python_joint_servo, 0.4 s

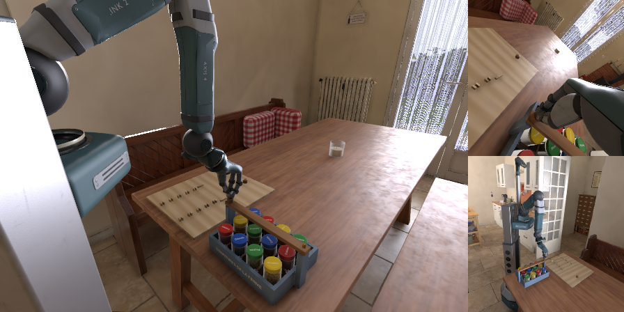R joints 46 51 134 -42 0, 355 -283 899, 1 0 -100, 69 -72 1, 0, tips 15 41 124, 24 49 125, 6 47 124. Torso joints 794. Base. Camera -298 -333 1303, 92 5 -39, 5 -100 -2
arm.servo_j([0.802, 0.887, 2.335, -0.731, 0.001])
arm.gripper.move(0.000)
arm.move_thumb(0.015, 0.041, 0.124)
arm.move_index(0.024, 0.049, 0.125)
arm.move_middle(0.006, 0.047, 0.124)
torso.move(0.794)
base.move(0.000, 0.000, 0.000)

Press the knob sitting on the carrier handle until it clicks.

arm.servo_j([0.799, 0.874, 2.344, -0.723, 0.003])
arm.gripper.move(0.001)
arm.move_thumb(0.015, 0.047, 0.122)
arm.move_index(0.023, 0.046, 0.124)
arm.move_middle(0.006, 0.046, 0.124)
torso.move(0.793)
